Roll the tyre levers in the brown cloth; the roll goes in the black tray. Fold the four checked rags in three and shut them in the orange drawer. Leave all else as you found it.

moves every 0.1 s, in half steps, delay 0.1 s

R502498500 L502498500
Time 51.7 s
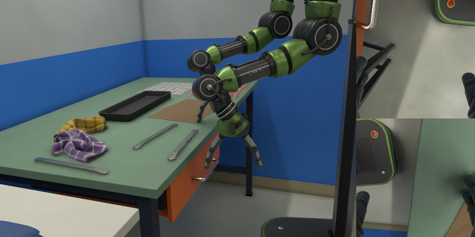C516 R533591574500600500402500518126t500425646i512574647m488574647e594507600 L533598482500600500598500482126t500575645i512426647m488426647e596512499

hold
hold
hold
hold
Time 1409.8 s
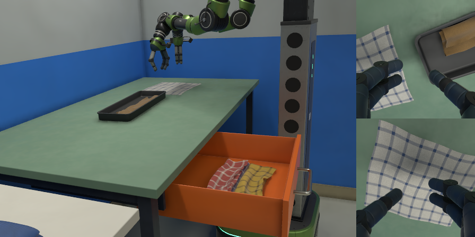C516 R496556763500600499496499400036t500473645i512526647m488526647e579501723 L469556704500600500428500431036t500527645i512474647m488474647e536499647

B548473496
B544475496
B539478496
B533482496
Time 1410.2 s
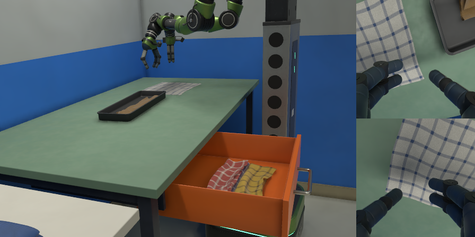C516 R487556781500600499495499400036t500473645i512526647m488526647e571501738 L459555722500600500427500431036t500527645i512474647m488474647e526499662

B526486497
B519489498
B512493499
hold
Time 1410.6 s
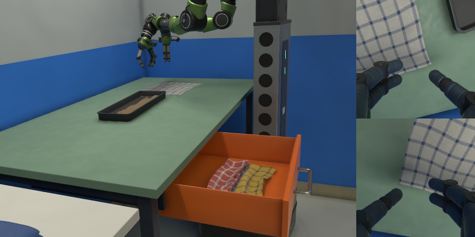C516 R481556792500600499495499400036t500473645i512526647m488526647e564501749 L453556733500600500427500432036t500527645i512474647m488474647e519499674

hold
hold
R501502497 L501502497
R500518500e495516503 L500518500e496516505
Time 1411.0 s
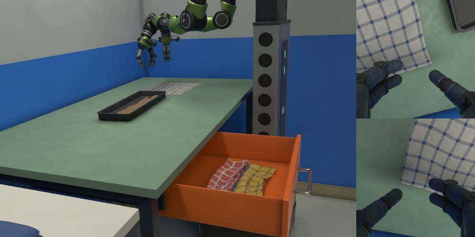C516 R481556791500600500495500400036t500473645i512526647m488526647e563501750 L454555732500600500427500432036t500527645i512474647m488474647e518499675

R499536503e497534502 L498536501e497534504
R501552502e496550502 L500552500e498550501
R502554499e498554501 L502554499e498554501
R503548496e498554501 L503548498e498554501
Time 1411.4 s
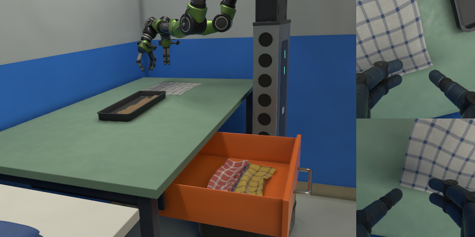C516 R481562792500600499494500400036t500473645i512526647m488526647e563505751 L453561733500600500427500432036t500527645i512474647m488474647e518503675

R503532496e498538501 L503532498e498538501
hold
hold
hold
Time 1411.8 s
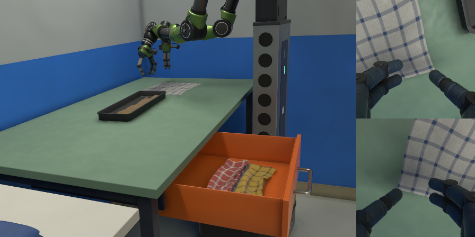C516 R481567792500600500495500400036t500473645i512526647m488526647e563513751 L453567733500600500427500432036t500527645i512474647m488474647e518510675

L501502497
R500504500 L499504498
R497508502 L496510500500498500500
R490520503 L489518504500496500500
R483530507500502500500 L483530507500492500500
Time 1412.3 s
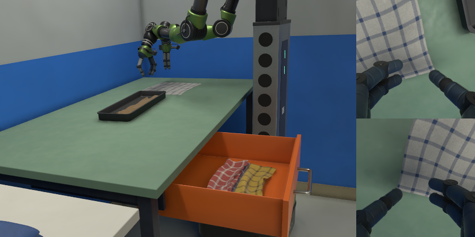C516 R481568792500600500494500400036t500473645i512526647m488526647e563512751 L453568733500600500427500432036t500527645i512474647m488474647e518510675

R476544511 L475544509500490500500
R471554514501502502500 L470556512500488500500
R471564514501502502500 L468564513500490500500
R472566511 L472566511500490500500
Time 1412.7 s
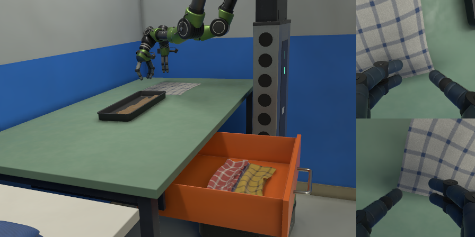C516 R477574794501600500494500400036t500473645i512526647m488526647e558511752 L449574734500600500430500428036t500527645i512474647m488474647e514508679

R479562507 L480560509
R485550506 L487552505
R492538502 L492536502
R497524502 L496524500
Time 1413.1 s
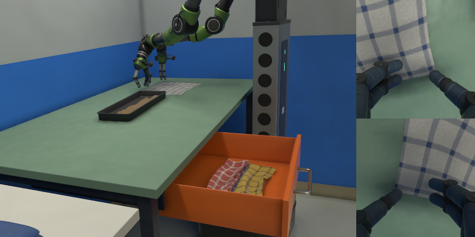C516 R473586796500600500493500400036t500473645i512526647m488526647e551507754 L445585736501600499433500425036t500527645i512474647m488474647e508502686

hold
L500504500
hold
hold
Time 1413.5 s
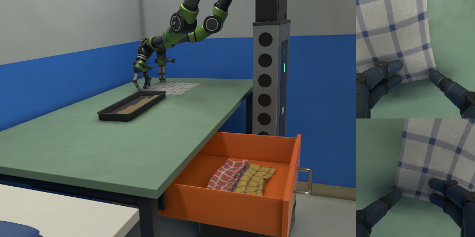C516 R472588796500600500493500400036t500473645i512526647m488526647e550507755 L444588737500600500433500425036t500527645i512474647m488474647e507501687

hold
hold
hold
L499498498
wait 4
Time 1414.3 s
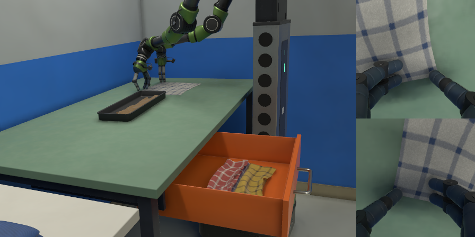C516 R472588796500600500493500400036t500473645i512526647m488526647e551507755 L444588737500600500433500425036t500527645i512474647m488474647e507501687

R502502499 L502502499
R502506499 L502506499500502500500
R502512499500498500500 L502510499500504500500
R503514498 L499514498500506500500
R503514498500496500500 L499514498501506502500
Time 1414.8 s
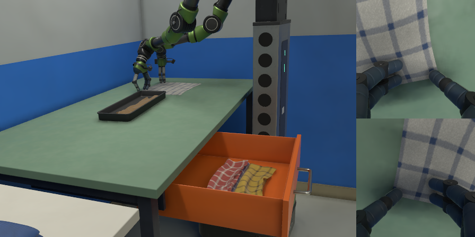C516 R472589796500600500493500400036t500473645i512526647m488526647e550506755 L444589737501600500432500426036t500527645i512474647m488474647e506501688

R503512498 L499512498
hold
hold
hold
